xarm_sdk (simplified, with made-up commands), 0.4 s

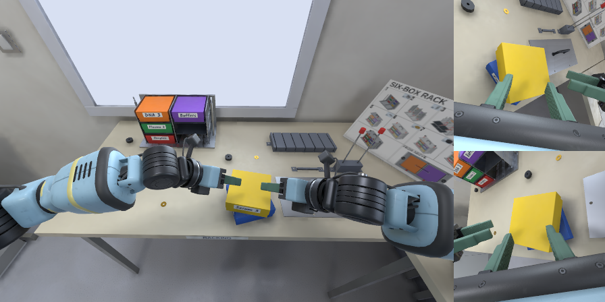R 439 -130 175, 57 48 -67, 17 -86 -48, 55. L 466 -5 174, 34 -67 -66, -50 -72 47, 55. Base. Head 0 44. Camera 154 0 592, 72 0 -69, 0 -100 0
right.set_servo_cartesian([438.8, -130.0, 174.9, -144.1, -34.6, -11.4])
right.set_gripper_position(423)
left.set_servo_cartesian([466.5, -5.1, 174.1, 144.4, -35.7, -12.1])
left.set_gripper_position(423)
base.move(0.0, 0.0, 0.0)
head.move(-0.1, 44.0)

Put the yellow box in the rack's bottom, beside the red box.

right.set_servo_cartesian([439.4, -128.0, 155.3, -144.1, -34.5, -11.3])
left.set_servo_cartesian([465.0, -6.1, 155.5, 143.7, -35.3, -11.6])
base.move(0.1, 0.2, 0.0)
head.move(-0.2, 44.0)
